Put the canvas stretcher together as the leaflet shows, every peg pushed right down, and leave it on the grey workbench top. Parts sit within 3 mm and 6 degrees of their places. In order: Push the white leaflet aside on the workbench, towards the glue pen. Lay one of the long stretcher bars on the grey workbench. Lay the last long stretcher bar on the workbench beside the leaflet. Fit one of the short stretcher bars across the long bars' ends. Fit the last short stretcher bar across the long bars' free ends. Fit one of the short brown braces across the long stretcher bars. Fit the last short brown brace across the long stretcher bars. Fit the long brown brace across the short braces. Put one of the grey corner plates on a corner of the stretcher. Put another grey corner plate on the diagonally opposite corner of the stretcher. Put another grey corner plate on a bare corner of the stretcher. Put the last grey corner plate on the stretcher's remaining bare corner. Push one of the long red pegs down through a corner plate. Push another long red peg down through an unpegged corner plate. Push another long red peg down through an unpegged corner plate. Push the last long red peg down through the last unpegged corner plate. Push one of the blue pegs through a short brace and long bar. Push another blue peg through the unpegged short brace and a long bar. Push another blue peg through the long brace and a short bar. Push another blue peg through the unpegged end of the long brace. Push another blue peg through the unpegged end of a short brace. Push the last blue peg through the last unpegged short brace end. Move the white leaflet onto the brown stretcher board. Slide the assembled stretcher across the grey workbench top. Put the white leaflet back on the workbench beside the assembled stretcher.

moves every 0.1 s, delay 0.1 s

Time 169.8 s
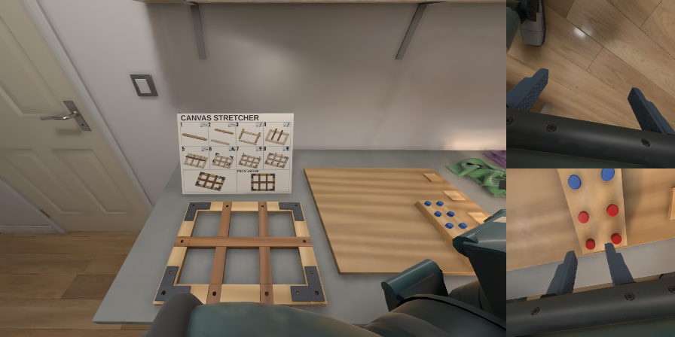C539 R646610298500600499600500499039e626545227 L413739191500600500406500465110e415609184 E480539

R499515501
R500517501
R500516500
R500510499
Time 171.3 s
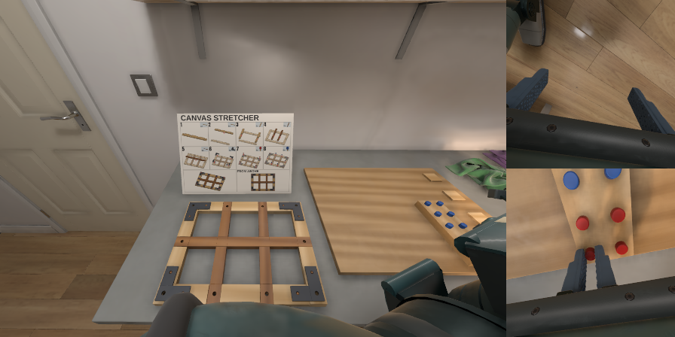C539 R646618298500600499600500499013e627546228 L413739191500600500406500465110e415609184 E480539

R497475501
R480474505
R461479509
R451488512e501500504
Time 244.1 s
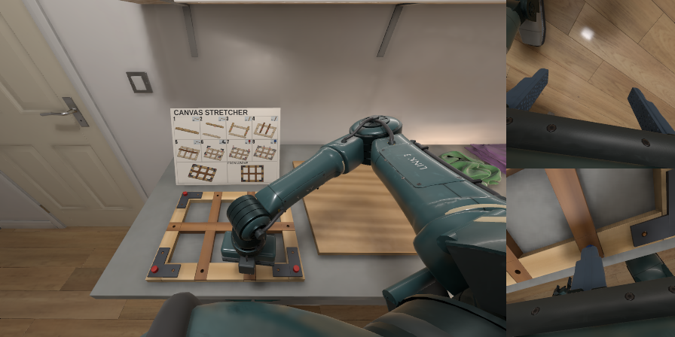C539 R498621292501600499599499489000e563547325 L413739191500600500406500465110e415609184 E480539

R501475500
R501479500e502484500
R500484500
R499491500
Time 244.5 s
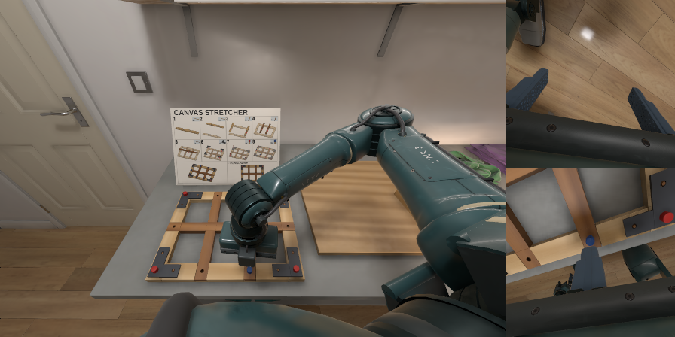C539 R498612292500600499599500489000e564541325 L413739191500600500406500465110e415609184 E480539

hold
hold
hold
R510500509500500500530
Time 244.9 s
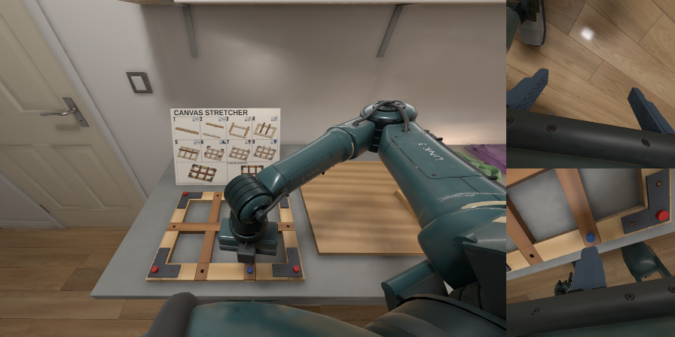C539 R498609292501600499599499489000e564540325 L413739191500600500406500465110e415609184 E480539

R521500518
R531500527
R536501532
R540501534
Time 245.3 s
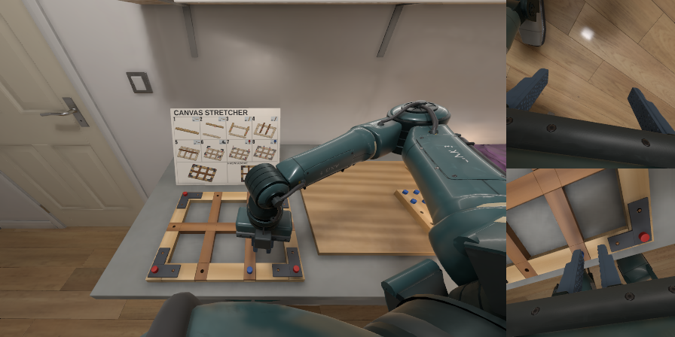C539 R508609300500600499599500489025e576539322 L413739191500600500406500465110e415609184 E480539

R541500533
R544500532e546498471
R545500529e543498469
R547500524e538501467
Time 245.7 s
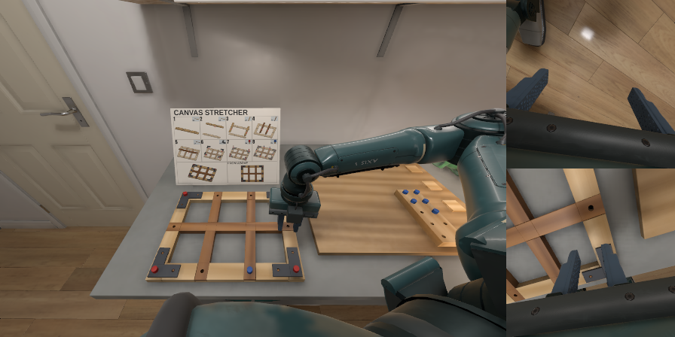C539 R526609314500600499599500489030e597539311 L413739191500600500406500465110e415609184 E480539

R549500520
R550501515
R551501512
R553500509501504500500
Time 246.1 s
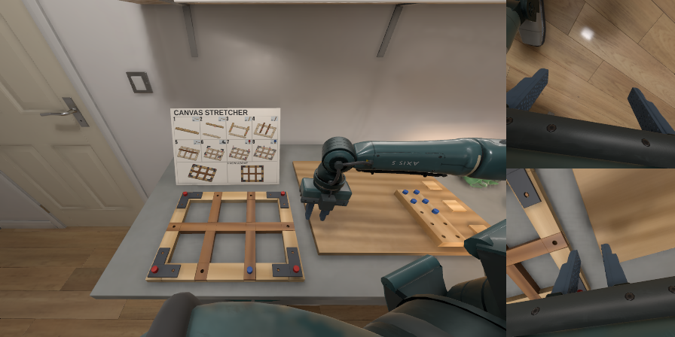C539 R548610322500600499599500489030e614540295 L413739191500600500406500465110e415609184 E480539

R552500507501509500500
R553500506500511499500
R553500506500510499500
R553501505500506499500
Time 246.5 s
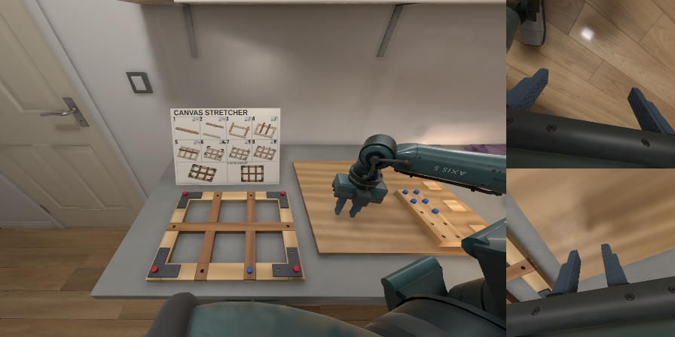C539 R570610325499600499597500477030e624543277 L413739191500600500406500465110e415609184 E480539

R554501505e508506468
R553500506e506507473
R553500506e504506477
R553500505
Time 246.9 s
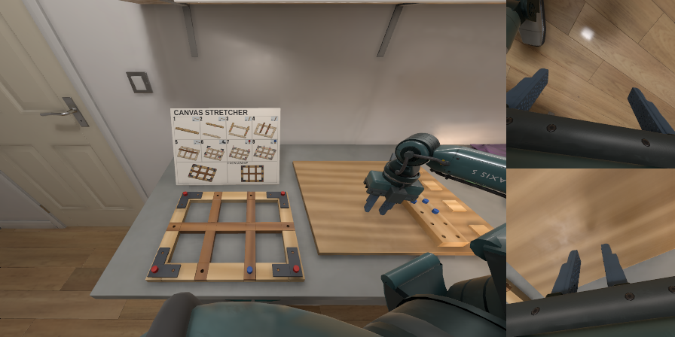C539 R593610327500600499596500473030e628545263 L413739191500600500406500465110e415609184 E480539

R553500505
R553500506
R553501506e500503496
R552500506
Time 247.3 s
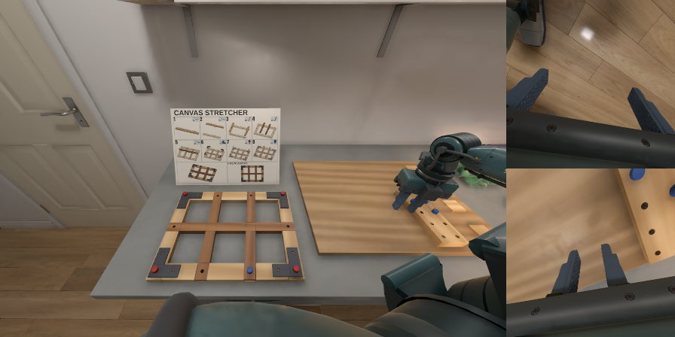C539 R616610329499600499596500473030e629546257 L413739191500600500406500465110e415609184 E480539

R552500506
R549500505
R544500505
R533501504
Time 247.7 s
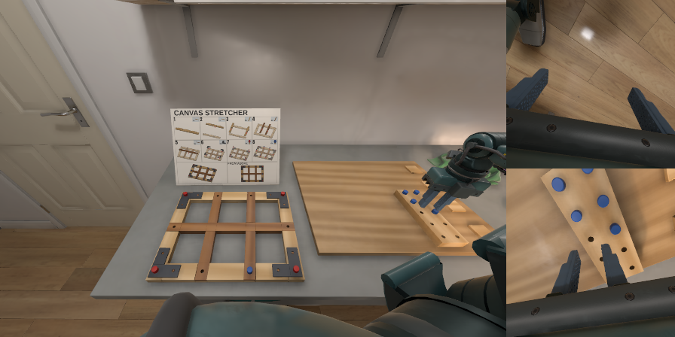C539 R638610331499600499596500473030e629546257 L413739191500600500406500465110e415609184 E480539

R523502503
R512502502
hold
hold
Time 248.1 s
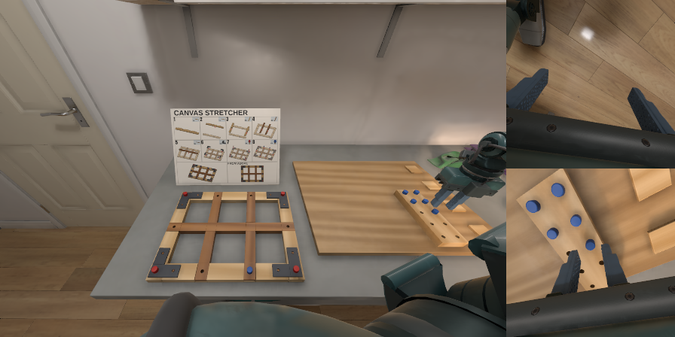C539 R647611332500600499596500474030e628545261 L413739191500600500406500465110e415609184 E480539

hold
R500507500e500504501
R500514500
R500517500
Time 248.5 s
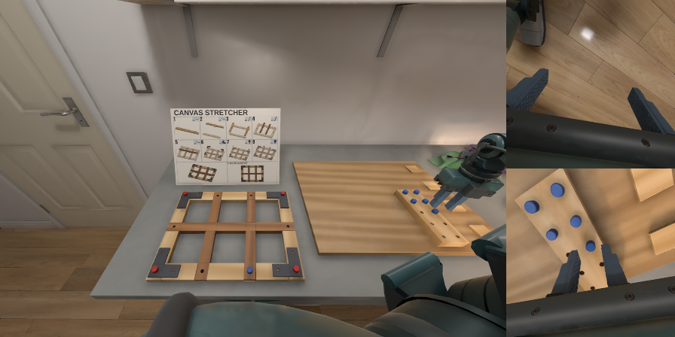C539 R647613332500600499596500473030e628545261 L413739191500600500406500465110e415609184 E480539

R499516500
R500510500
hold
hold
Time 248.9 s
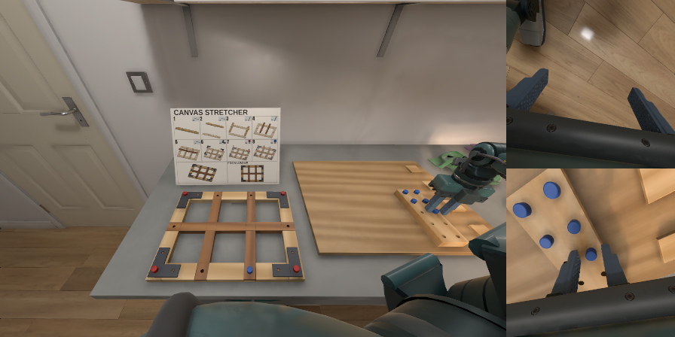C539 R646618332500600499596500474030e628546262 L413739191500600500406500465110e415609184 E480539

hold
R500500500500500500470
hold
hold
hold
